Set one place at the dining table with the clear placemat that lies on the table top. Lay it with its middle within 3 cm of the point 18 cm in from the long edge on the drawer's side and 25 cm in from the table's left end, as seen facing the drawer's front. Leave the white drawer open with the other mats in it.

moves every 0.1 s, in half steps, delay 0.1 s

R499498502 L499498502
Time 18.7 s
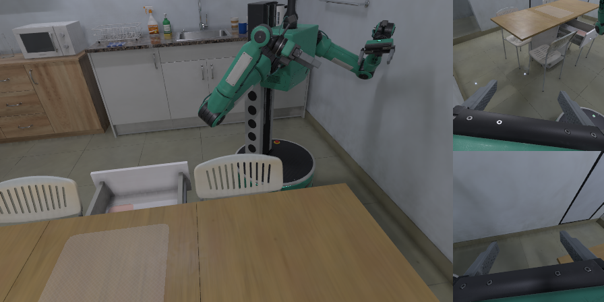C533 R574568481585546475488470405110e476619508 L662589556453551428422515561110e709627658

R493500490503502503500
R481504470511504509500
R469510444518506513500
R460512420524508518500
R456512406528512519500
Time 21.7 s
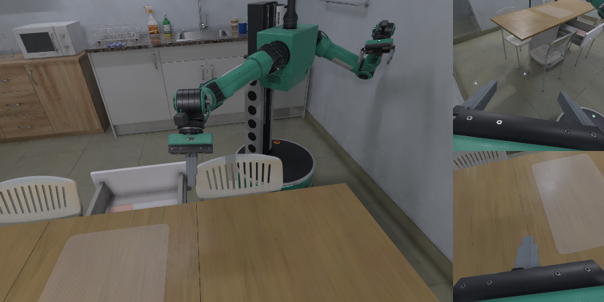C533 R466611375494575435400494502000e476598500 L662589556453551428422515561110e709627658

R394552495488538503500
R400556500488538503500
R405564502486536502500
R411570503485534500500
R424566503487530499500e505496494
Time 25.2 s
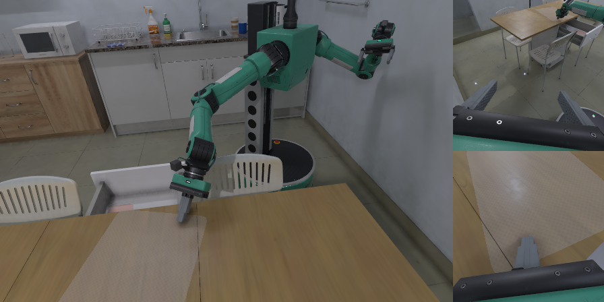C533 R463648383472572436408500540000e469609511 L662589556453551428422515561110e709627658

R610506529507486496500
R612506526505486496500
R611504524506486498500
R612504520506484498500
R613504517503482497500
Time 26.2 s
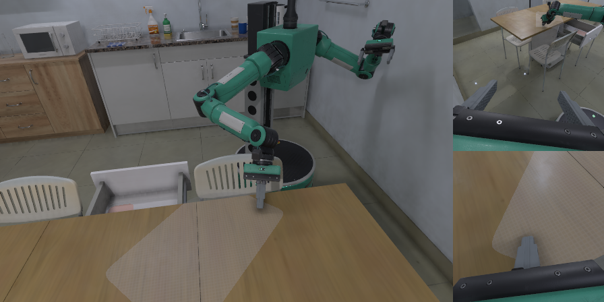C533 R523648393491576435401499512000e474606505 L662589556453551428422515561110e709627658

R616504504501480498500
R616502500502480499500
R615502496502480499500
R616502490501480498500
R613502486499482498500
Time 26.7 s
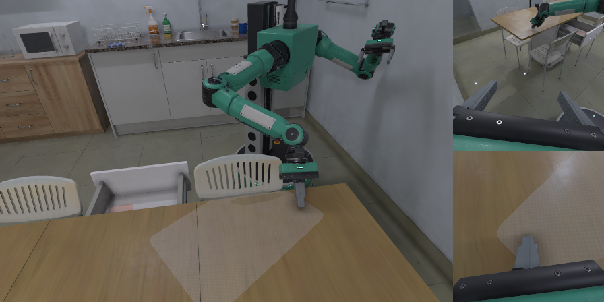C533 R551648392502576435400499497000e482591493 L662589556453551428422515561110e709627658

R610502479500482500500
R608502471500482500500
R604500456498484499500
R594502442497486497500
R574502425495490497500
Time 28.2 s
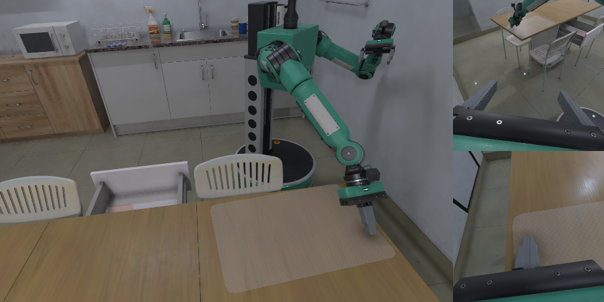C533 R588644364514572432402500480000e541559474 L662589556453551428422515561110e709627658

R453420497498508501500
R435418492496512501500
R423428487496512499500
R416438484496512499500
R410446484496514501500
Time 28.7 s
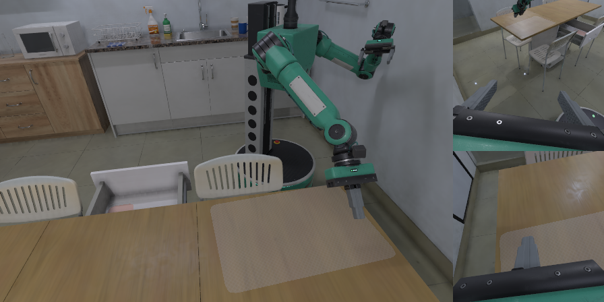C533 R570625360508570429401500489000e529551478 L662589556453551428422515561110e709627658

R406450483494514502500
R406458483496514499500
R419470486496510499500
R435480490498506501500
R450486493498504501500
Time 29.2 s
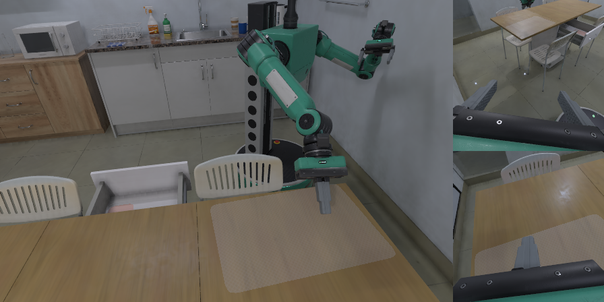C533 R549617356501567426400500499000e519550480 L662589556453551428422515561110e709627658

R465492495
R481494499
hold
hold
hold
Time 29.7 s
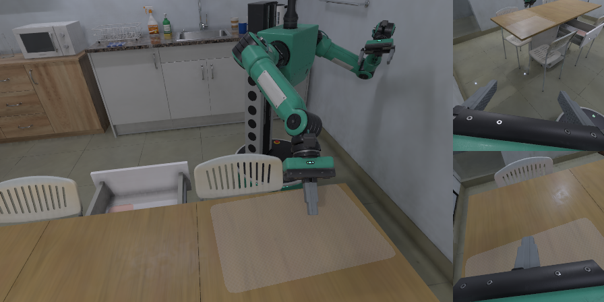C533 R543615354500567426400500500000e515552480 L662589556453551428422515561110e709627658

hold
hold
R500494506
hold
R502494506
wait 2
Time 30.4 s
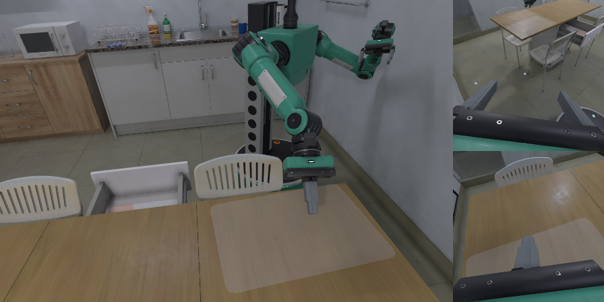C533 R543615355500567426400500500000e515551481 L662589556453551428422515561110e709627658

hold
R499502502e501514498 L499504502e499506498
R499514504e501526498 L499516502e499520498
R499530504e503538497 L501532502e499536498
R499542502e505546496 L501544502e498546501
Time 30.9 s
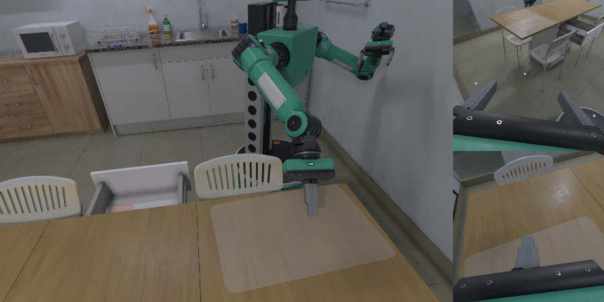C533 R543619355500567426400500500000e514556481 L662593556453551428422515561110e709631658

R499550502e507550496 L499552502e495550506
R499546504e507546496 L499548502e497546503
R499538504e506544498 L499540504e500542500
R501534504e506544498 L499538504e499542498
R501536504e505546496 L501540502e499542498
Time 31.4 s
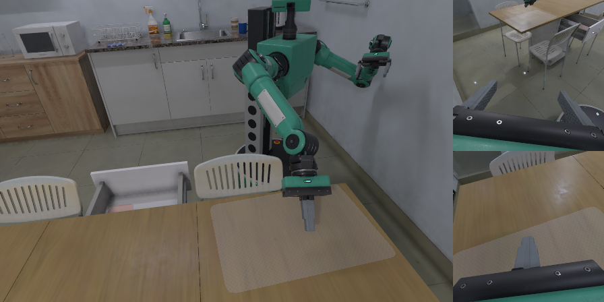C533 R543632355500567426400500500000e515568480 L662606556453551428422515561110e709643659

R499538504e505546496 L501540502e499542498
R499540502e503546497 L499540502e499544498
R499534502e503544497 L499536502e499540496
R499524504e502538499 L499526502e502532493
Re502524499 Le504518493
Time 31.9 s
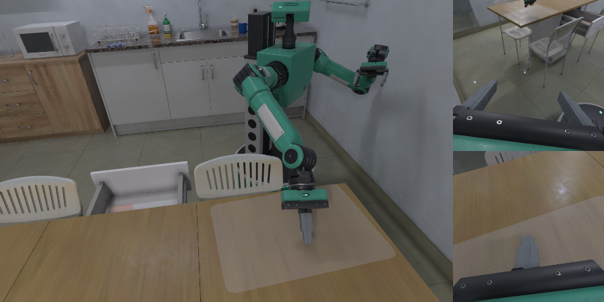C533 R543642355500567426400500500000e514579481 L662616556453551428422515561110e709654659

hold
hold
hold
hold
L501500502
R499506502
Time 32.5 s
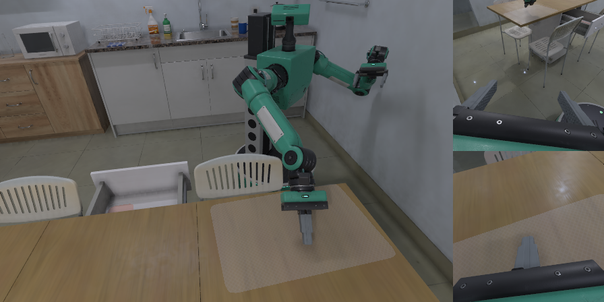C533 R543643355500567426400500500000e514579481 L662617556453551428422515561110e709654658

R499516502
R501518502
R501514504
R499506504
R499504504
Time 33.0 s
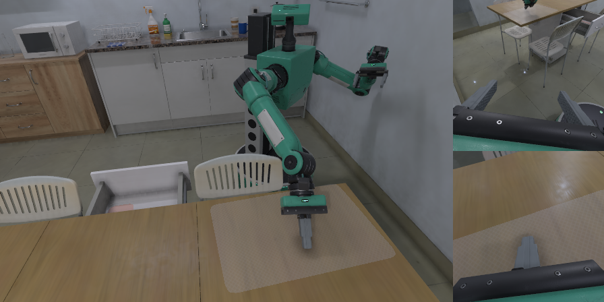C533 R543647355500567426400500500000e515581480 L662617556453551428422515561110e709655658

R499504504
R499504504
R499504502
hold
hold
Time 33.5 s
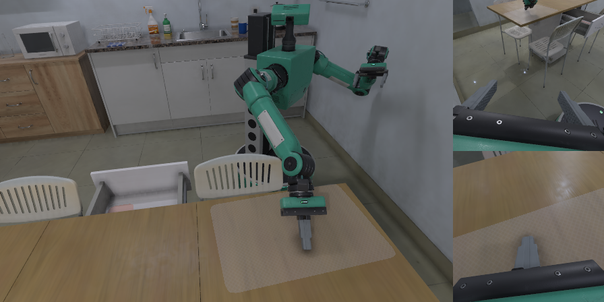C533 R543647355500567425400500500000e516581480 L662617556453551428422515561110e709655658

hold
R496504495
R494504485
R490504478
R486506473
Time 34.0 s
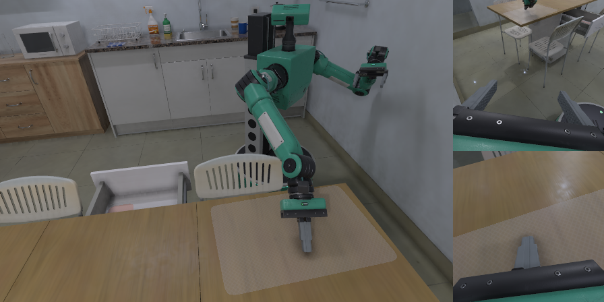C533 R542647352500567426400500500000e517584478 L662617556453551428422515561110e709655658

R484506473
R486506479
R490506486
R493506491
hold
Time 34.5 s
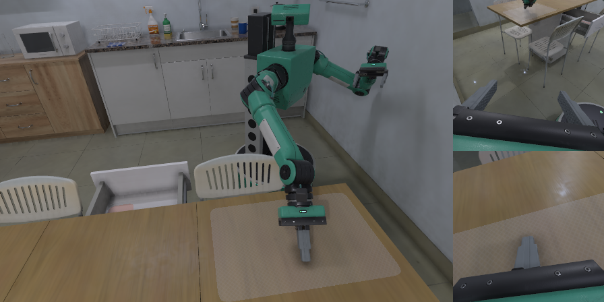C533 R540648346500567425400500500000e521590476 L662617556453551428422515561110e709654658

R496506499
hold
hold
R499484502
R497464505501502502540
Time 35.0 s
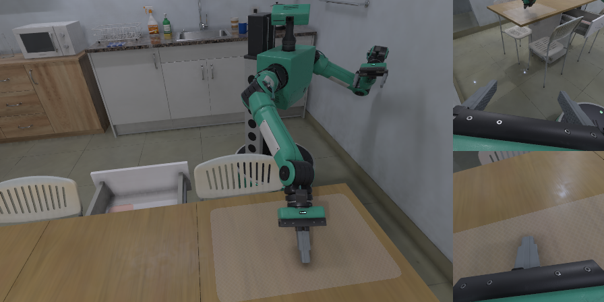C533 R540647346500567426400500500000e522590476 L662617556453551428422515561110e709655658

R500428515500502500540
R504404530500500500540
R503406547500500500540e444454531
R501424560500500500540e421478535
R500440571502500499540e411504536
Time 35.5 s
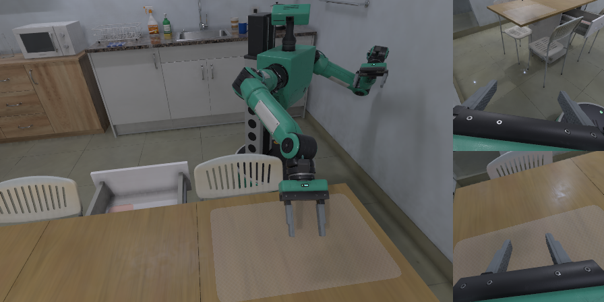C533 R540626354499567426400499501081e509579483 L662617556453551428422515561110e709655658

R502450580502500499530e406534535
R504456580e417558528
R503466568
R502478549500500500500
R501492527
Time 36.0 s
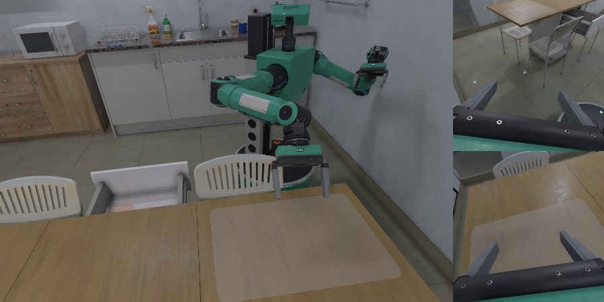C533 R540616372499567426400500500110e489592490 L662617556453551428422515561110e709655658

hold
hold
R499496504
R499496504
hold
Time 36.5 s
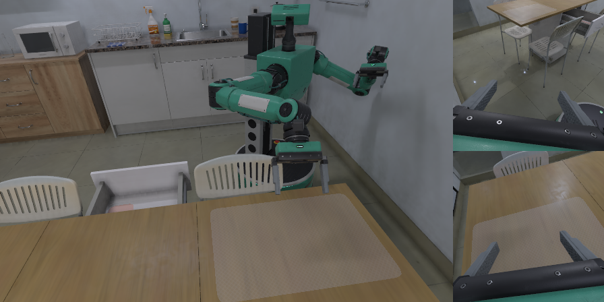C533 R540616373499567426400499500110e488593490 L662617556453551428422515561110e709655658

hold
hold
hold
hold
hold
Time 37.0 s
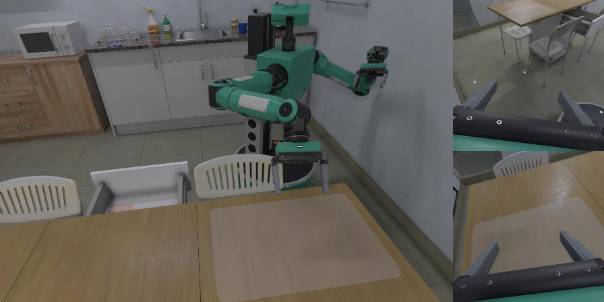C533 R540616373499567426400499500110e488593490 L662617556453551428422515561110e709655658

hold
hold
hold
hold
hold
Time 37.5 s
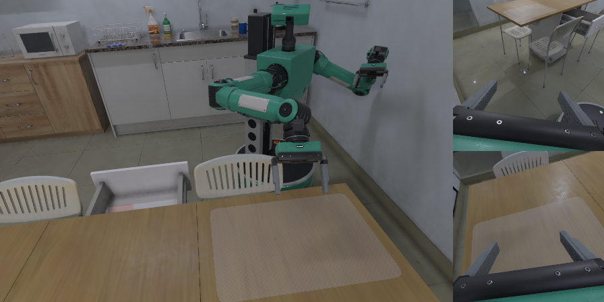C533 R540616373499567426400499500110e488593490 L662617556453551428422515561110e709655658

done
